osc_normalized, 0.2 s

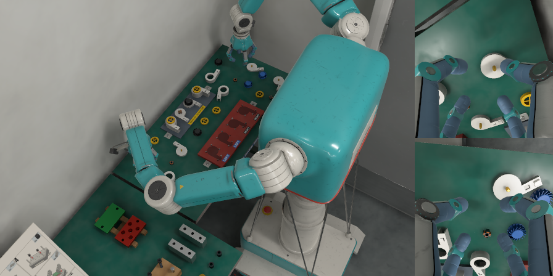R 438 -305 867, 0 0 -100, -72 70 0, 51, tips 0 -32 123, 32 0 123, 0 32 123, -32 0 123. L 525 256 861, 0 -1 -100, 98 20 0, 52, tips 0 33 123, 32 0 123, 0 -32 123, -32 0 123. Base. Camera -232 948 2415, 32 -46 -83, -86 -50 -6

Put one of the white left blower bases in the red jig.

[-0.104, -0.076, -0.044, -0.001, 0.002, -0.025, 0.19, 0.000, 0.000, 0.000, 0.000, 0.000, 0.000, 0.000, 0.000, 0.000, 0.000, 0.000, 0.000, 0.000, 0.000, 0.000, 0.000, 0.000, 0.000, 0.18, 0.000, 0.000, 0.000, 0.000, 0.000, 0.000, 0.000, 0.000, 0.000, 0.000, 0.000, 0.000, 0.000, 0.000, 0.000]
